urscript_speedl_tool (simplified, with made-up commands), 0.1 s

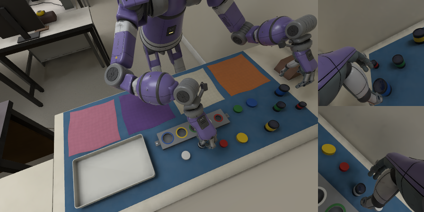R 124 579 216, -1 100 1, 55 1 -83, 54, tips 15 12 124, 23 81 125, 6 82 125, -10 40 66. L 558 565 470, 0 100 1, -55 -1 83, 66, tips 15 -6 124, 24 -88 126, 6 -88 125, -10 -40 66. Base. Camera 674, -7 84 53, 100 9 0

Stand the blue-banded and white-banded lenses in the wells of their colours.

right: speedl(in_tool([-0.006, 0.032, 0.026, 0.04, -0.08, -0.08]), a=5)
right: rq_move(111)
right: set_thumb([0.000, 0.000, 0.000])
right: set_index([0.000, 0.000, 0.000])
right: set_middle([0.000, 0.000, 0.000])
right: set_ring([0.000, 0.000, 0.000])
left: speedl(in_tool([-0.012, -0.020, 0.027, -0.01, 0.05, -0.10]), a=5)
left: rq_move(78)
left: set_thumb([0.000, 0.000, 0.000])
left: set_index([0.000, 0.000, 0.000])
left: set_middle([0.000, 0.000, 0.000])
left: set_ring([0.000, 0.000, 0.000])
set_base([0.000, 0.000, 0.00])
